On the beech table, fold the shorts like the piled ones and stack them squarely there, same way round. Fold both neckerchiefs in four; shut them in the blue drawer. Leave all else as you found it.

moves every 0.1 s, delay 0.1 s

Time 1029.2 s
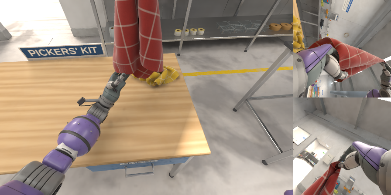C553 R497483352461545580470411536000t516542625i522555626m506548623r488547622e596496286 L482582344561421489482500402040t515480625i521426625m504426625r487425621e436597257 E495552

hold
Lt500496500i500503500m500502500r500502500
Lt500494500i500505500m500505500r500505500
Lt500494500i500505500
Lt500495500i500505500m500505500r500505500
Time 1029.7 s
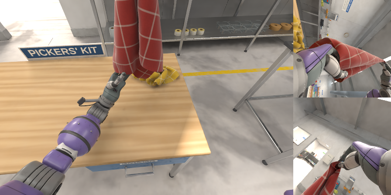C553 R497483352461545580470411536000t516542625i522555626m506548623r488547622e596496286 L482582344561421489482500402032t515476625i521430625m504429625r487429621e436597257 E495552

Lt500495500i500505500m500505500r500505500
Lt500495500i500505500m500505500r500505500
Lt500495500i500505500m500505500r500505500
Lt500495500i500505500m500505500r500505500
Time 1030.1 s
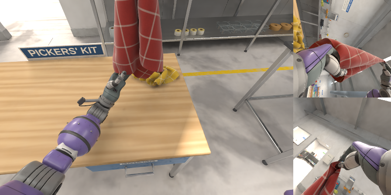C553 R497483352461545580470411536000t516542625i522555626m506548623r488547622e596496286 L482582344561421489482500402020t515470625i521436625m504435625r487435621e436597257 E495552

Lt500495500i500505500m500505500r500505500
Lt500495500i500505500m500505500r500505500
Lt500495500i500506500m500505500r500505500
Lt500495500i500506500m500505500r500505500
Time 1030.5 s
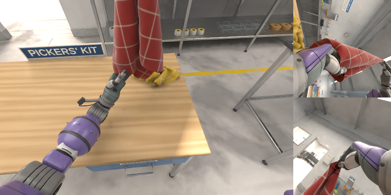C553 R497483352461545580470411536000t516542625i522555626m506548623r488547622e596496286 L482582344561421489482500402009t515465625i521441626m504440625r487440621e436597257 E495552

Lt500495500i500506500m500505500r500505500
Lt500494500i500506500m500505500r500505500
Lt500493500i500507499m500505500r500505500
Lt500493499m500505500r500505500
